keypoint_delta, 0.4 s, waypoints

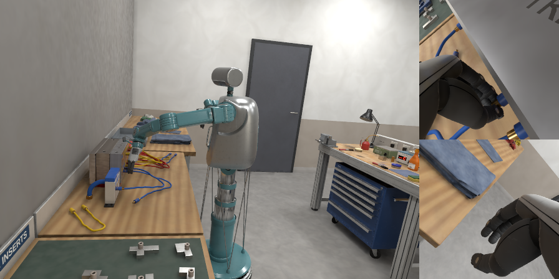R -27 395 2263, 0 100 0, -21 0 98, 28, tips 15 25 124, 21 69 125, 4 68 125. L -411 557 1508, -16 98 13, -15 -15 98, 4, tips 16 -36 124, 21 -56 126, 6 -54 126. Base. Camera 633, 2 22 98, 100 -8 0

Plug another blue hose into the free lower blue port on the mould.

R500500500t500500500i500500500m500500500 L497498499501502496500500505t504469486i498520491m499511495
